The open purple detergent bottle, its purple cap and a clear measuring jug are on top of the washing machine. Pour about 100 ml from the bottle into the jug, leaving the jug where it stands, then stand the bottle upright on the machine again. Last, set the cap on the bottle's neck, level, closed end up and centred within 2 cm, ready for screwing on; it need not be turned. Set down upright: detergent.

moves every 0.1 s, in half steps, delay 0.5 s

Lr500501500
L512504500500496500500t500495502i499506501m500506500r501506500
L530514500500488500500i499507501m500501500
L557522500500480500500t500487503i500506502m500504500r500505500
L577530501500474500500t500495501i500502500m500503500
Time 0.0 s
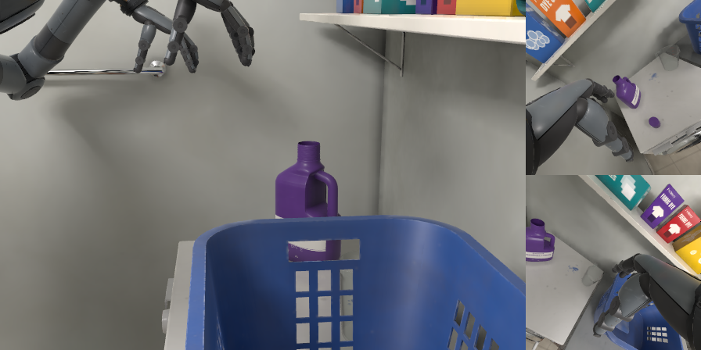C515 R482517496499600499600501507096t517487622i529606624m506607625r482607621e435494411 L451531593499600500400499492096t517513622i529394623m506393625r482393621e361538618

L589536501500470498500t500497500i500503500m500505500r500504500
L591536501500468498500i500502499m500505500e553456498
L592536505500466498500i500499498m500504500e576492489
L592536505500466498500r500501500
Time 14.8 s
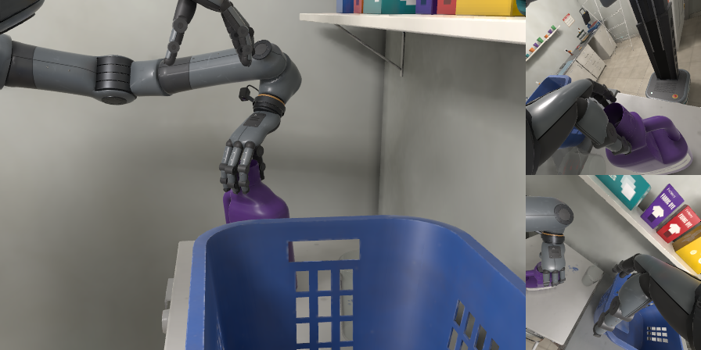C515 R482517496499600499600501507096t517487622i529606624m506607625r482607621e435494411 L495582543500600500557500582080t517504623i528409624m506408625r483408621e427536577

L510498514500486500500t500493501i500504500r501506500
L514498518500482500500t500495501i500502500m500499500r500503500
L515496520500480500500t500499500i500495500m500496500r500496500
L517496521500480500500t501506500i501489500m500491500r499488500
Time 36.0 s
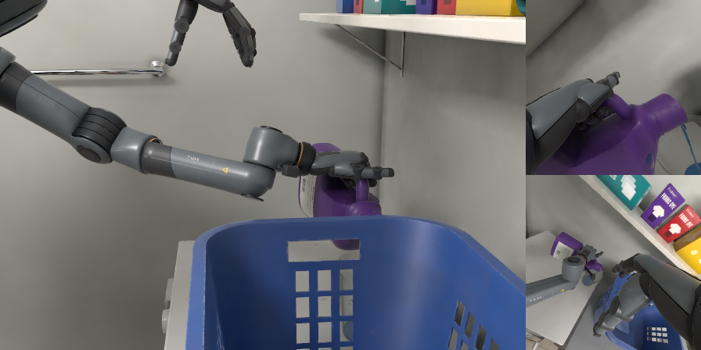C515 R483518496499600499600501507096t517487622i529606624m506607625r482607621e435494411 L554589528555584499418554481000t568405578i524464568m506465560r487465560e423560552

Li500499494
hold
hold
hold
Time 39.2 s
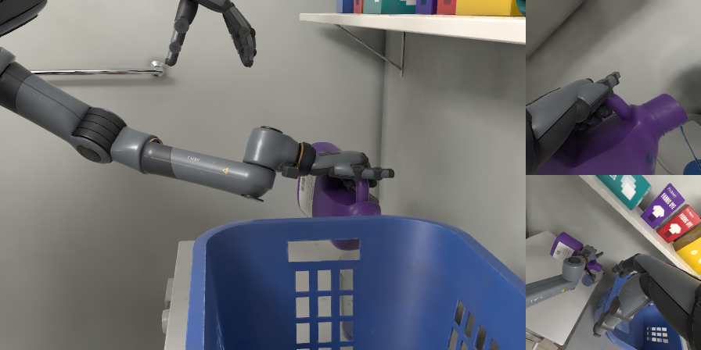C515 R483518496499600499600501507096t517487622i529606624m506607625r482607621e435494411 L554589527554584501418554482000t567405578i524464568m506466559r487465558e423560552

hold
hold
hold
Li500499494
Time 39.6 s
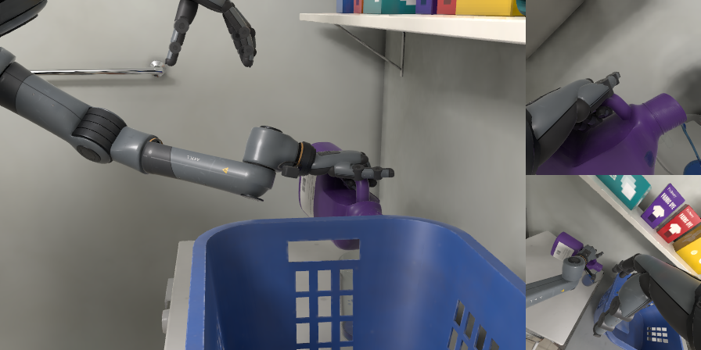C515 R483518496499600499600501507096t517487622i529606624m506607625r482607621e435494411 L554589528554584501418554482000t567405578i524464568m506466559r487465558e423560552

hold
hold
L496494501500500502500
L495496505492500501500r500497495
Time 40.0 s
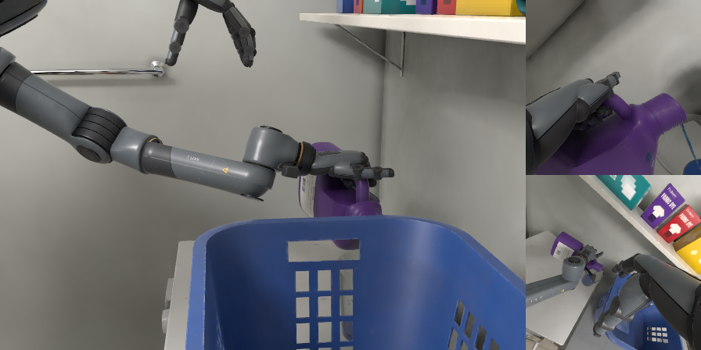C515 R483518496499600499600501507096t517487622i529606624m506607625r482607621e435494411 L554589528554584501418554482000t567405578i524464568m506466559r487465558e423560552

L492490511486500500500
L492476511482500497500
L493468507486500498500
L495466503492500501500
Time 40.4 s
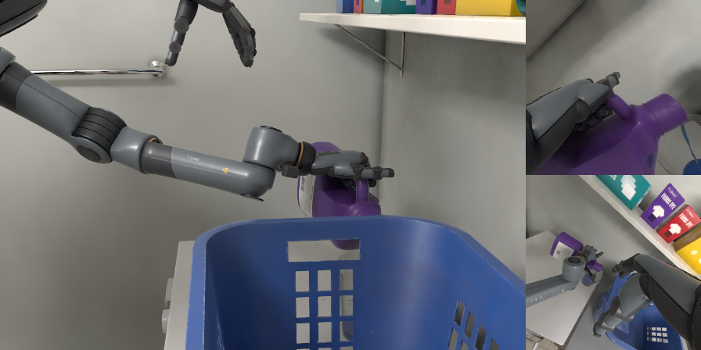C515 R483518496499600499600501507096t517487622i529606624m506607625r482607621e435494411 L554589527555584499418554481000t568405578i524465568m506466559r487465558e422560552

L496474499498500502500
L496482499
hold
hold
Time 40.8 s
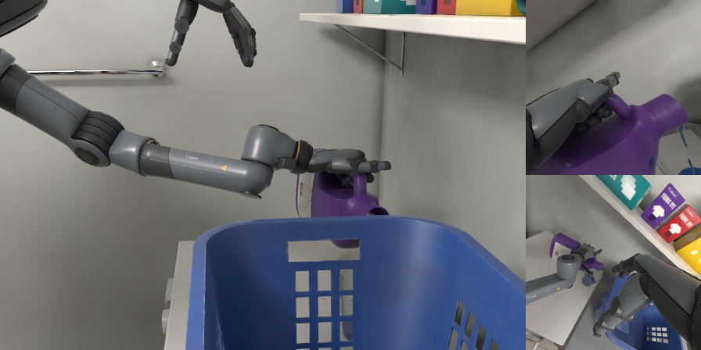C515 R483518496499600499600501507096t517487622i529606624m506607625r482607621e435494411 L553586529558581488420553473000t568405578i524465568m506466559r487466558e420563555

hold
hold
L496492497
hold
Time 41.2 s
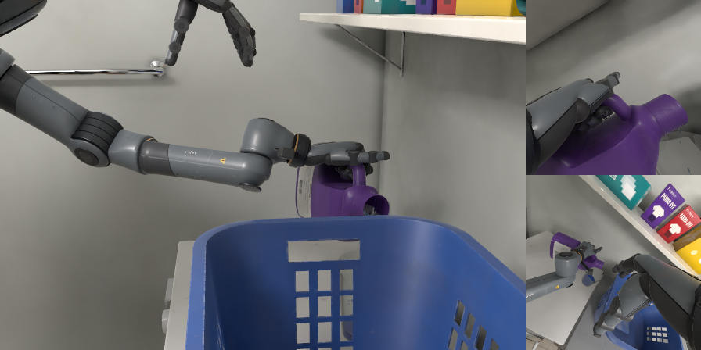C515 R483518496499600499600501507096t517487622i529606624m506607625r482607621e435494411 L553584530558580485420553472000t568405578i524465567m506466559r487466558e420563556

hold
hold
Lr500497495
hold
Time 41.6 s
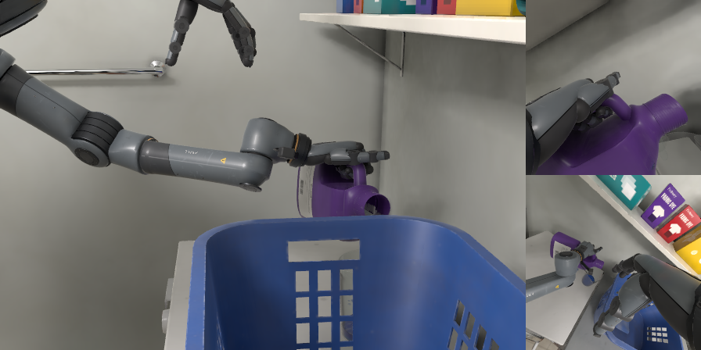C515 R483518496499600499600501507096t517487622i529606624m506607625r482607621e435494411 L553584530558580485420553472000t567405578i524465567m506466559r487466557e420563556

hold
hold
hold
hold
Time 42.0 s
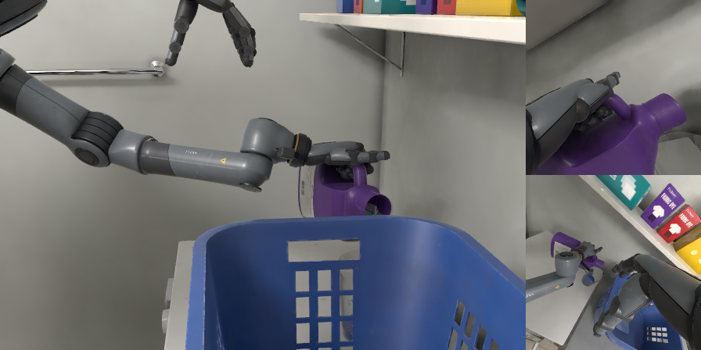C515 R483518496499600499600501507096t517487622i529606624m506607625r482607621e435494411 L554584529558580485420553472000t567405578i524465567m506466559r487466557e420563556

hold
hold
hold
hold
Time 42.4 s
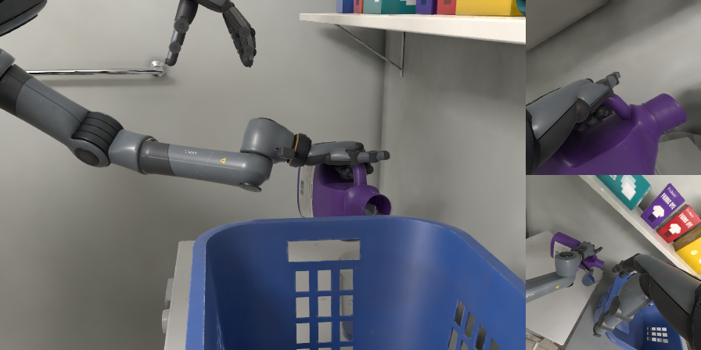C515 R483518496499600499600501507096t517487622i529606624m506607625r482607621e435494411 L554584529558580485420553472000t568405578i524465567m506466559r487466557e420563556

hold
hold
hold
hold
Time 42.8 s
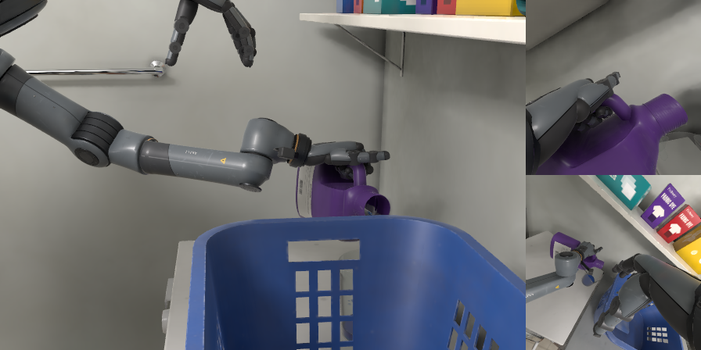C515 R483518496499600499600501507096t517487622i529606624m506607625r482607621e435494411 L554584529558580485420553472000t568405578i524465567m506466559r487466557e420563556

L496492499503500505500
L496488501497500504500
L495486505492500501500
L491486507484500498500e490510513
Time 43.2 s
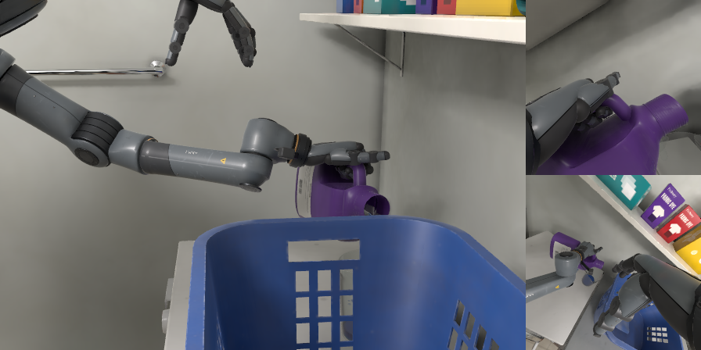C515 R483518496499600499600501507096t517487622i529606624m506607625r482607621e435494411 L553584529558580485420553472000t568405578i524465567m506466559r487466557e420563556

L487490508476500497500e486516514
L475490508472500496500e473526518
L462490509472500496500e463534521
L452494509470502496500e454540526
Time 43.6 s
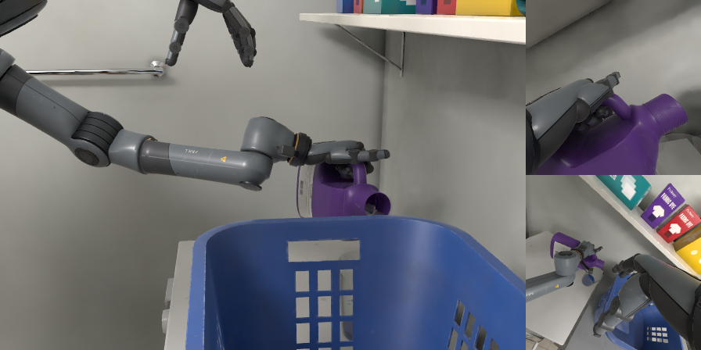C515 R483518496499600499600501507096t517487622i529606624m506607625r482607621e435494411 L553583530559579481420552469000t568405578i524465567m506466559r487466557e420563556

L450496509470504496500e452538527
L450502509472506496500e454532528
L452502509472510496500e455526530
L454504509472510496500r500497495e457522532
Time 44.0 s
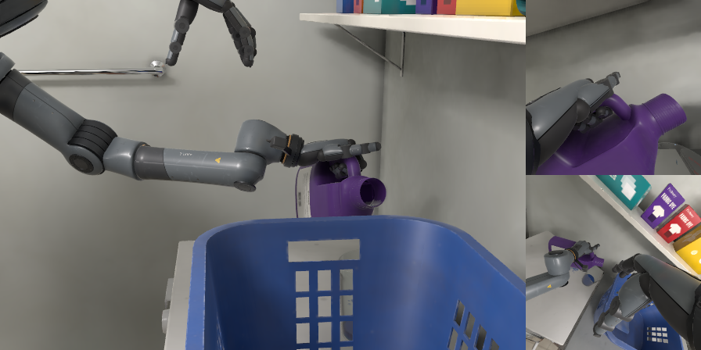C515 R483518496499600499600501507096t517487622i529606624m506607625r482607621e435494412 L549582531562569464423548458000t568405578i524465567m506466558r487466556e414570559

L452506509472510498500e459518534
L452506509470512498500e459514532
L454506509470512498500e461512533
L456508510472510500500e465508531
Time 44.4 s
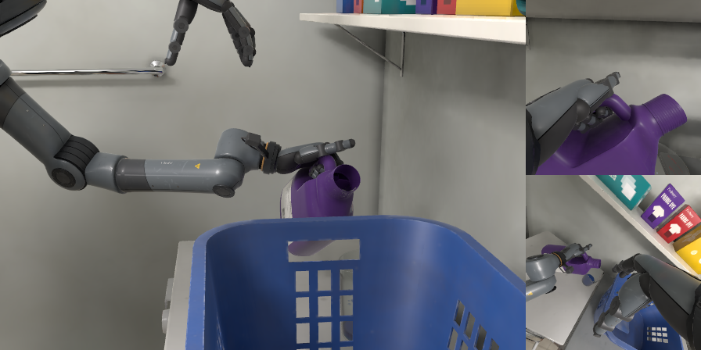C515 R483517496499600499600501507096t517487622i529606624m506607625r482607621e435494412 L539583533564554446423541450000t568405578i524465567m506466558r487466556e403578563

L456512510471510502500e465506531
L458510510472510500500e468504528
L456514510470510500500e470504526
L458512510469512502500e474504525
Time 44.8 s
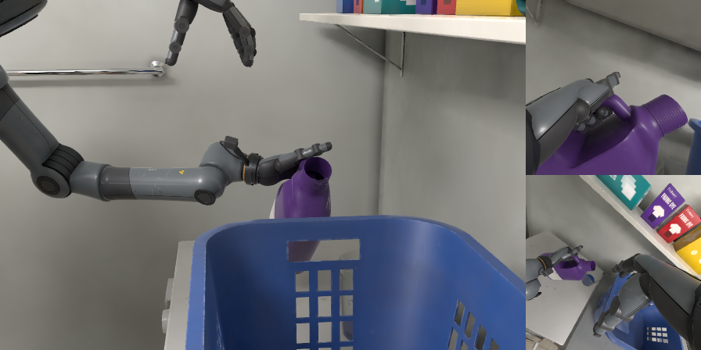C515 R483518496499600499600501507096t517487622i529606624m506607625r482607621e435494411 L530584535561536430421532447000t568405578i524465567m506466558r487466556e394583568

L458514510469512504500e479504519
L457512506467514503500e480506513
L453512503465514501500e481508505
L459510504467512501500e488508502
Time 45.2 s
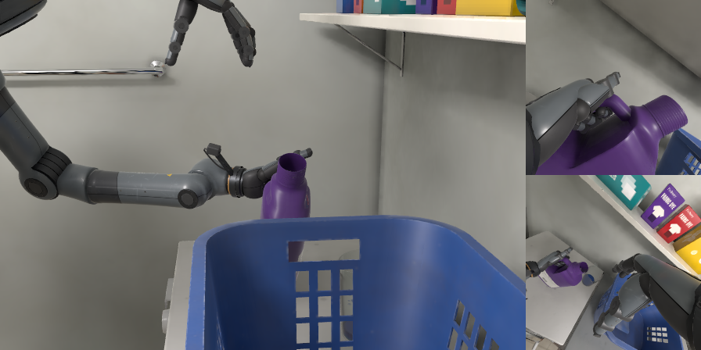C515 R483518496499600499600501507096t517487622i529606624m506607625r482607621e435494411 L521588537557516419418520447000t568405579i524465567m506466558r487466556e386585573

L467514503471510504500e497498518
L475512504479508505500i500499495e502492525
L481510503483508506500e505492521
L486506502487506504500e508494517
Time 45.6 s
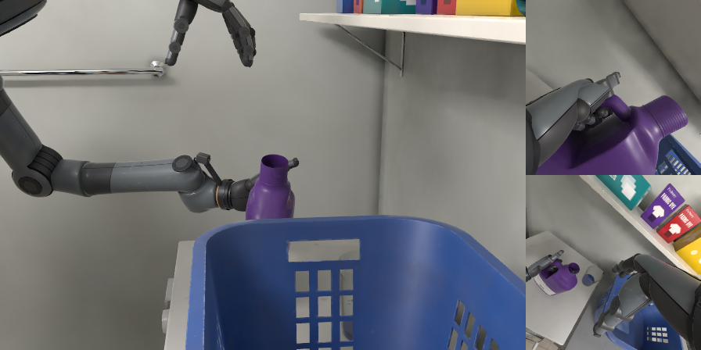C515 R483518496499600499600501507096t517487622i529606624m506607625r482607621e435494411 L514591539551500414415509449000t568405579i524465567m506466558r487466555e380586575

L488502500491504505500r500497495e508496515
L492498499495502503500e508496511
L494496497495502503500e509496509
Le509494507
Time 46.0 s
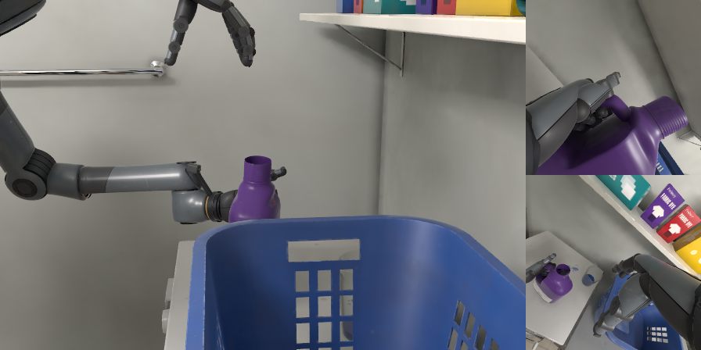C515 R483517496499600499600501507096t517487622i529606624m506607625r482607621e435494411 L508594540547485413412500453000t568405579i524465567m506466558r487466555e377586576

Le509496507
L498494500500500502500
hold
hold
